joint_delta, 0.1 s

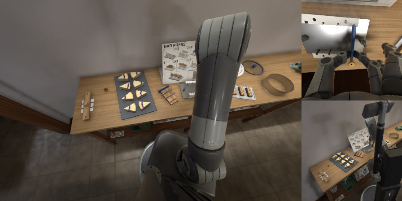R joints -30 36 -41 106 8 55 27, 586 -50 79, -1 -11 -99, 46 -88 10, 1, tips 0 -14 175, 30 95 176, 0 10 178, -30 95 176. Torso joints 785. Base. Camera 1 179 755, 44 16 -88, 34 -94 0

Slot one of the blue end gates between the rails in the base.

R501500501504508491504499t500507497i500500500m500489494r500500500 B500500500
